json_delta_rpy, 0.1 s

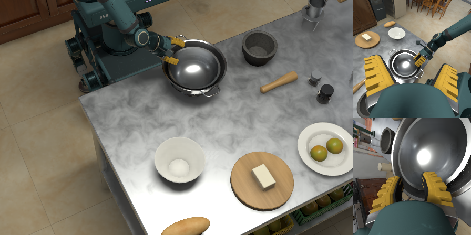R 525 30 152, 17 74 -65, 50 -64 -59, 40. L 501 173 410, 47 -73 -50, -84 -55 1, 87. Camera 1580 -590 1695, -45 27 -85, 46 89 4

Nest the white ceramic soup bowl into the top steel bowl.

{"right": {"position": {"x": -0.2, "y": 0.1, "z": 7.0}, "grip": 0.44}}
